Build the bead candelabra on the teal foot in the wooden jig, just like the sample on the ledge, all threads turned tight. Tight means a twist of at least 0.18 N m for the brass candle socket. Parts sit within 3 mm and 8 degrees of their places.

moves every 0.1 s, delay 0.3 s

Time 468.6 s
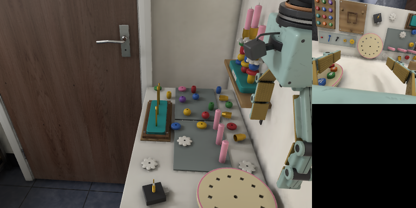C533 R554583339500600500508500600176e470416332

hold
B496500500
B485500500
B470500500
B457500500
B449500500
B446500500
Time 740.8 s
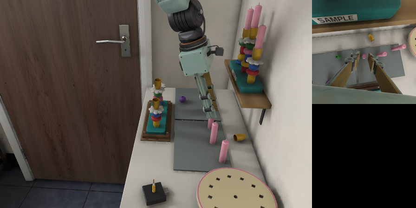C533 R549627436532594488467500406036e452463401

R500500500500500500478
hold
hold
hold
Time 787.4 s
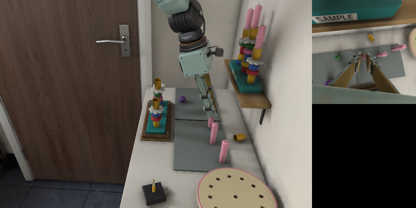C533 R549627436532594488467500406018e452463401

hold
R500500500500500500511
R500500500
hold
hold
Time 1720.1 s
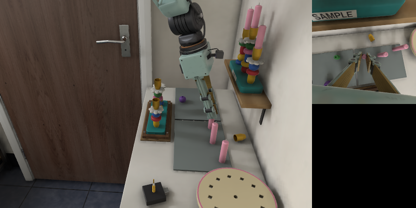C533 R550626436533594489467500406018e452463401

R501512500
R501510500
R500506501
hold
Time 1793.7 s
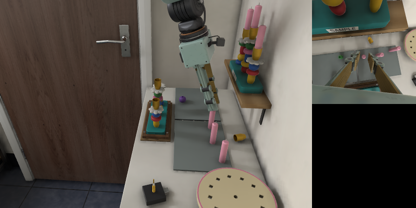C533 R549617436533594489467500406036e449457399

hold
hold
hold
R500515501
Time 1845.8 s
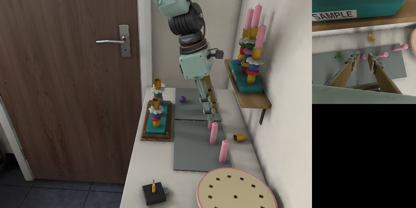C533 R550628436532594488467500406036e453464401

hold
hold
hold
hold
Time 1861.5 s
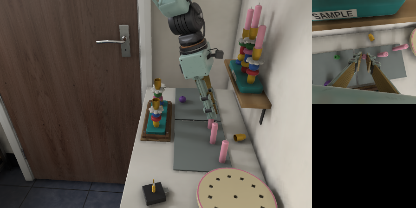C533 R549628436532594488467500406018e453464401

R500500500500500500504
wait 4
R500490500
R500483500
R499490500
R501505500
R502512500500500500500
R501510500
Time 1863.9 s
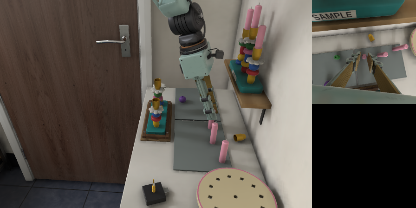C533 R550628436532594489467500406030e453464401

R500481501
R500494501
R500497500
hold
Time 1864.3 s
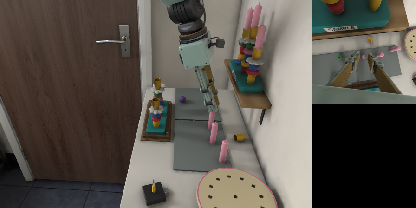C533 R549617436533594489467501406036e449457399

hold
hold
hold
R500515500
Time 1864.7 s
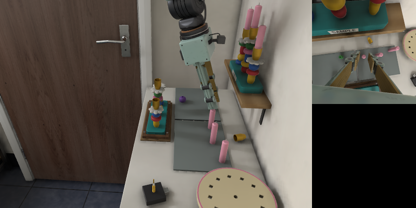C533 R549616436532594489467500406036e449456399

R500530500
R501533500
R500522500
R500509500
hold
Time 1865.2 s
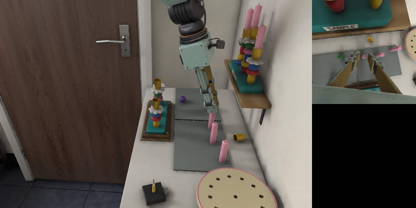C533 R549624436532594488467500406036e452462401

hold
R500500500500500500478
hold
hold
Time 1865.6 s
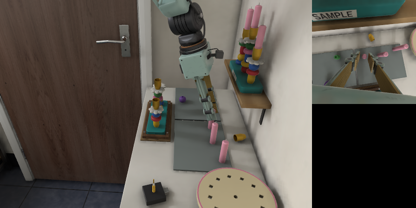C533 R550628436532594489467500406036e453464401

hold
hold
hold
R500500500500500500493
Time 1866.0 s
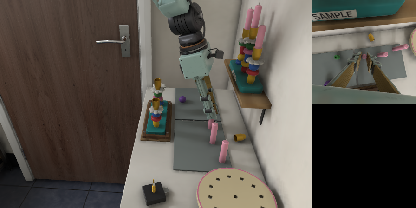C533 R550628436532594489467500406019e453464401

R500500500500500500504
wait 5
R500491500
R500484500
R499490500
R500504500
R501511500
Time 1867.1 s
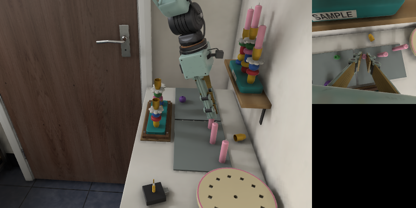C533 R549624436533594489467500406018e452462401

R500510500
hold
R500503500
hold
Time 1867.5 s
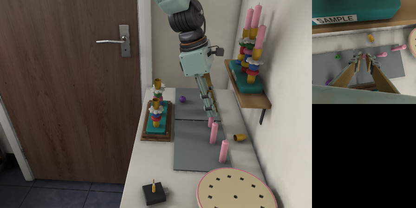C533 R550627436532594488467500406018e453463401

hold
R500500500500500500511
hold
hold
hold
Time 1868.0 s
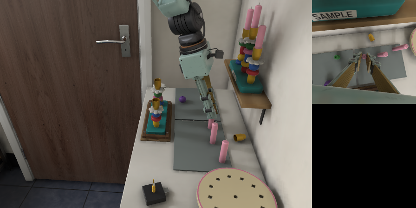C533 R550628436532594489467500406018e453464401

hold
hold
hold
hold
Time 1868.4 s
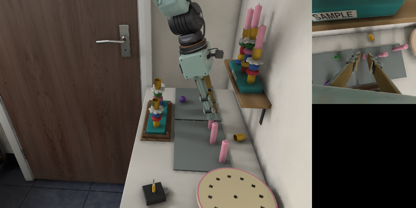C533 R550628436532594489467500406030e453464401

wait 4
R500483500
R500468500500500500506
R499467500
R500481500
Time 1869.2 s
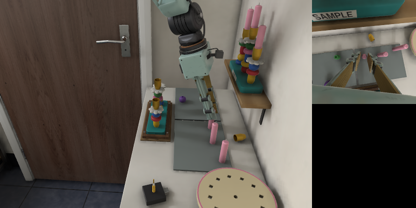C533 R549627436532594489467500406030e452462401

R500493500
hold
hold
hold
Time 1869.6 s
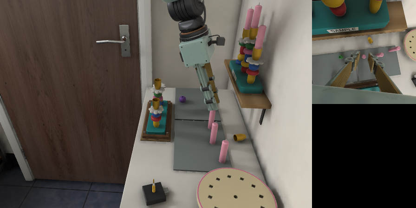C533 R549616436532594489467500406036e449456399

hold
hold
R500515500
R500530500
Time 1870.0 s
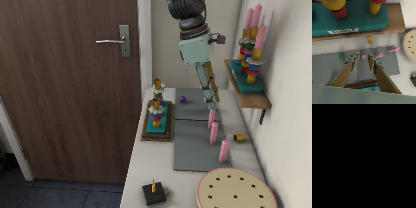C533 R549616436532594489467500406036e449456399

R501533500
R500522499
R500510500
hold
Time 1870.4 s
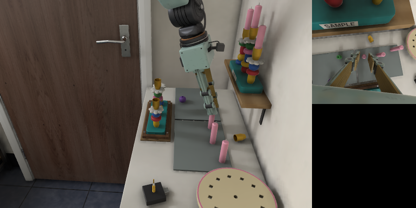C533 R550626436532594488467499406036e452462401

hold
R499499500500500500478
R500500500
hold
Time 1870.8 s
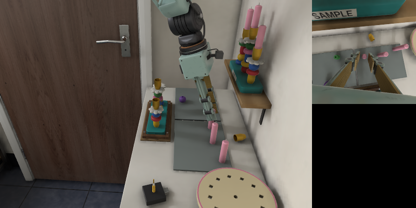C533 R550628436532594489467500406036e453464401

hold
hold
hold
hold
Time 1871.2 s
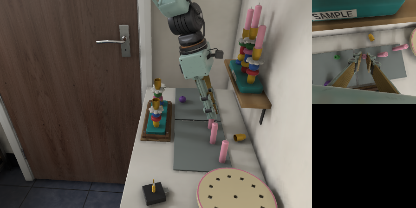C533 R550628436532594489467500406018e453464401

R500500500500500500493
R500500500500500500504
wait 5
R500491500
R500484500
R499490500
R500504500
R501512500
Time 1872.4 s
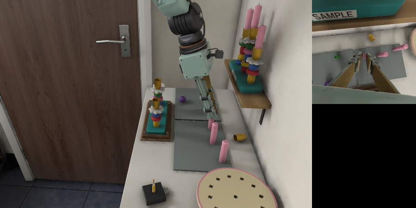C533 R549624436533594489467500406018e452462401

R500510500
R500506500
hold
hold
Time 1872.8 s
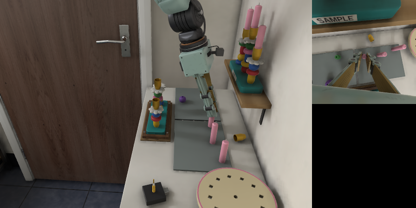C533 R550627436532594488467500406018e453464401

hold
R500500500500500500511
hold
hold
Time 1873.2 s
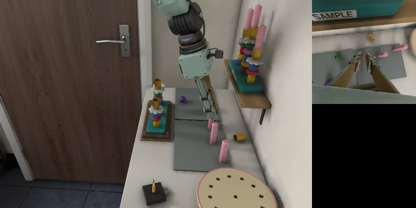C533 R549628436532594489467500406018e453464401

hold
hold
hold
R500484500
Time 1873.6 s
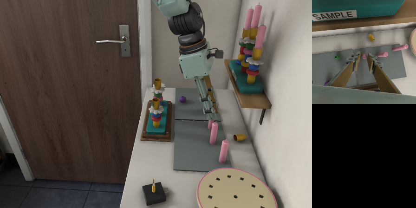C533 R549628436532594489467500406030e453464401

R500468500500500500506
R499467500
R500480500
R500493500
hold
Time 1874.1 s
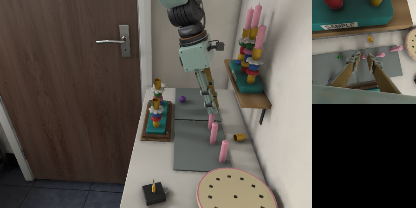C533 R549617436533594489467501406031e449457399

hold
hold
hold
hold
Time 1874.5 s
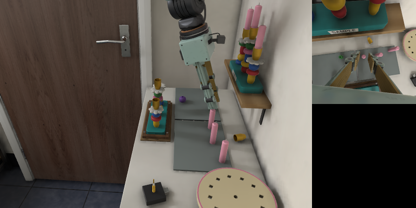C533 R549616436532594489467500406036e449456399

R500516500
R500530500
R501533500
R500522499
R500510500
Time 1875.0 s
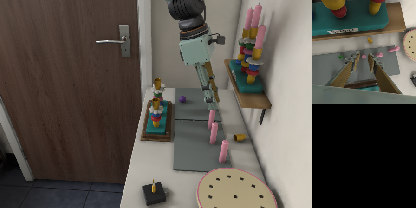C533 R549620436532594489467500406036e451460400

hold
hold
R500499500500500500478
hold
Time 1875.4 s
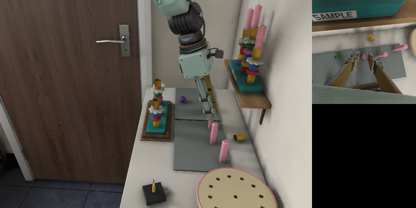C533 R550628436532594488467500406036e453464401

hold
hold
hold
hold
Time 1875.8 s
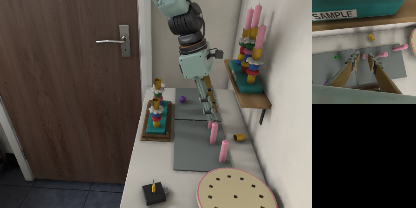C533 R549628436532594488467500406025e453464401

R500500500500500500493
R500500500500500500504
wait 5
R500491500
R500484500
R499490500
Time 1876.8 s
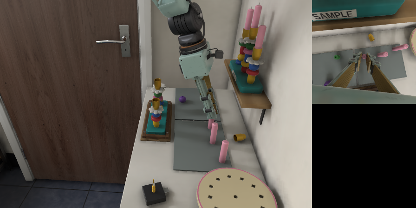C533 R549628436532594488467500406018e453464401

R500504500
R501512500
R500510500
R500506500
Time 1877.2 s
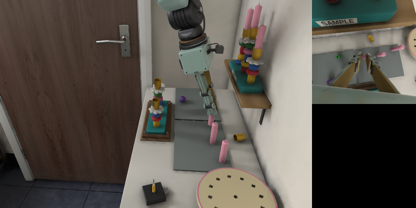C533 R549625436532594488467500406018e452462401

hold
R500500500
hold
R500500500500500501511
